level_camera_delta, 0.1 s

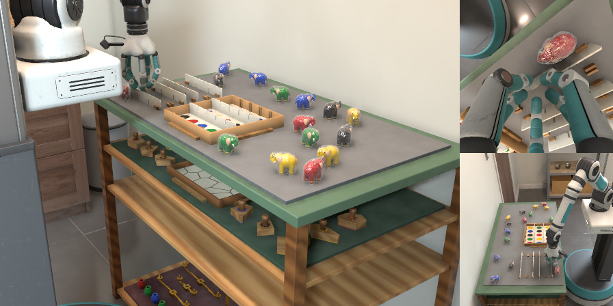R -265 456 1650, 0 100 0, 82 0 57, 27, tips 0 -22 147, 21 -7 147, 13 17 146, -12 18 147, -21 -7 147. Base. Camera 522, 0 38 92, 100 0 0

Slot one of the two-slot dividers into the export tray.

R500506500500500500501t500499500i500500500m501501501r499500500l500500500
